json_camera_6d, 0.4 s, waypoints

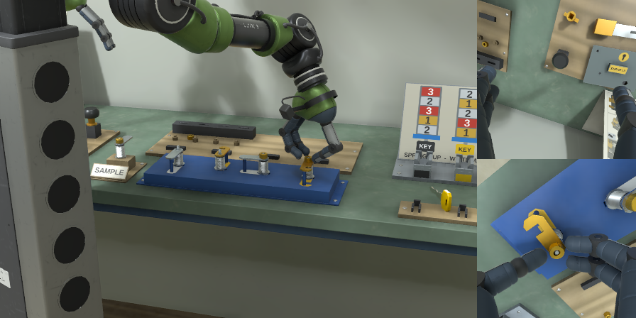R 135 2 1391, -6 91 41, -72 -33 62, 18, tips 0 -18 129, 12 17 130, -12 17 130. L -363 -252 1630, 16 93 33, -98 11 15, 126, tips 0 75 145, 12 -74 147, -12 -74 147. Base. Camera 552, -1 -94 -35
{"right": {"position": [0.135, 0.002, 1.391], "rotation": [-0.694, 0.258, -0.672, -0.717, -0.326, 0.616], "gripper": 0.018, "thumb": [0.000, -0.018, 0.129], "index": [0.012, 0.017, 0.130], "middle": [-0.012, 0.017, 0.130]}, "left": {"position": [-0.363, -0.252, 1.630], "rotation": [-0.104, 0.353, -0.930, -0.982, 0.113, 0.152], "gripper": 0.126, "thumb": [0.000, 0.075, 0.145], "index": [0.012, -0.074, 0.147], "middle": [-0.012, -0.074, 0.147]}, "base": [0.000, 0.000, 0.000]}

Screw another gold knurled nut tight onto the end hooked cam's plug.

{"right": {"position": [0.136, 0.002, 1.389], "rotation": [-0.238, 0.346, -0.908, -0.969, -0.153, 0.195], "gripper": 0.018, "thumb": [0.000, -0.018, 0.129], "index": [0.012, 0.017, 0.130], "middle": [-0.012, 0.017, 0.130]}, "left": {"position": [-0.363, -0.252, 1.630], "rotation": [-0.104, 0.353, -0.930, -0.982, 0.113, 0.152], "gripper": 0.126, "thumb": [0.000, 0.075, 0.145], "index": [0.012, -0.074, 0.147], "middle": [-0.012, -0.074, 0.147]}, "base": [0.000, 0.000, 0.000]}
